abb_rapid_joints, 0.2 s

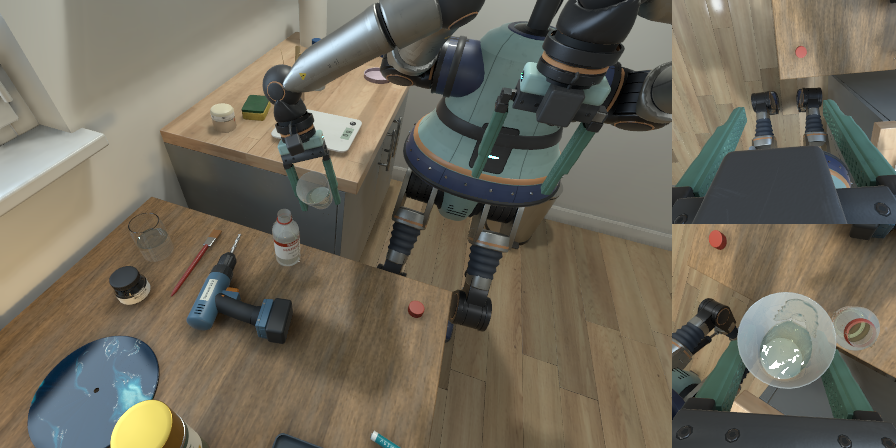R joints 131 -19 127 119 72 76 -102, 365 -306 174, 12 35 -93, 35 -89 -30, 58. L joints 130 5 -100 71 -51 98 -115, 411 -8 368, 0 0 -100, 0 -100 0, 80. Torso joints 282. Camera 840 -119 650, -65 -21 -73, -34 94 4
T_ROB_R: MoveAbsJ [131.0,-18.6,127.2,119.2,72.2,75.6,-102.2], vmax, fine, tool0;
T_ROB_R: g_MoveTo 57.9;
T_ROB_L: MoveAbsJ [129.7,5.5,-99.8,71.4,-50.8,97.8,-114.7], vmax, fine, tool0;
T_ROB_L: g_MoveTo 80.0;
Set_torso [282.4];

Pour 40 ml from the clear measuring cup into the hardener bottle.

T_ROB_R: MoveAbsJ [132.5,-17.7,130.7,119.8,78.2,74.5,-110.1], vmax, fine, tool0;
T_ROB_R: g_MoveTo 56.3;
